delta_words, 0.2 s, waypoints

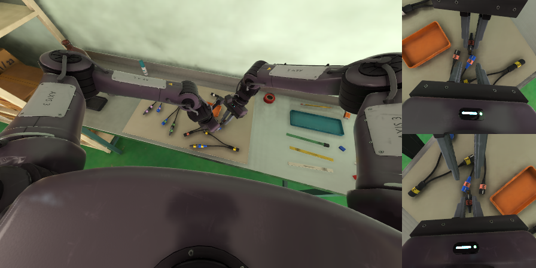R 124 591 376, -39 89 -25, -54 0 84, 15. L 70 577 342, 38 89 25, 55 0 -84, 32. Base. Camera 628, 0 89 45, 100 0 0

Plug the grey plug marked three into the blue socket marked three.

R right 11 near 7 cw 8 close 15 L right 5 away 2 cw 9 B500500500
